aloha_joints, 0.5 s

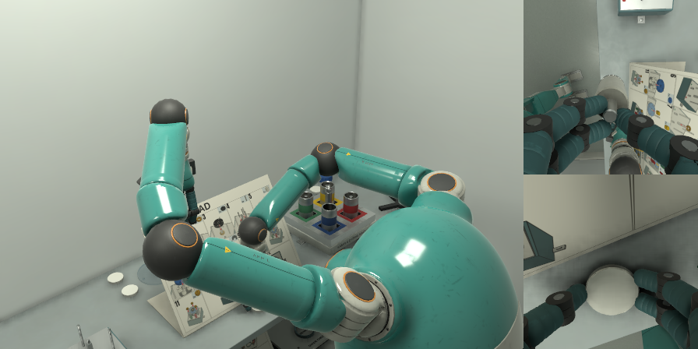R joints 103 28 -93 95 -86 71 28, 403 33 16, -2 -1 -100, -52 -85 2, 39, tips 0 -28 144, 12 27 146, -12 28 146. L joints 129 75 -80 92 -59 110 34, 422 249 387, 0 1 -100, 96 -27 0, 3, tips 0 11 145, 12 -11 147, -12 -6 145. Torso joints 470. Base. Camera -303 869 979, 56 -69 -46, -79 -61 -4
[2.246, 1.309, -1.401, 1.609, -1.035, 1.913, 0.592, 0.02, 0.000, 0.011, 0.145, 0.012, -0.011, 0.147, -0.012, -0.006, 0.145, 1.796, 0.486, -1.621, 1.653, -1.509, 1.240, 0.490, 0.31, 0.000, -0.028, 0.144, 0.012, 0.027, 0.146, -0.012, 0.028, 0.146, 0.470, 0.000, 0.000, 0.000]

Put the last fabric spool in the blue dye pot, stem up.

[2.247, 1.309, -1.400, 1.610, -1.035, 1.914, 0.593, 0.00, 0.000, 0.007, 0.143, 0.012, -0.003, 0.144, -0.012, -0.007, 0.145, 1.853, 0.522, -1.572, 1.677, -1.442, 1.299, 0.498, 0.19, 0.000, -0.013, 0.140, 0.012, 0.016, 0.143, -0.012, 0.016, 0.143, 0.470, 0.000, 0.000, 0.000]
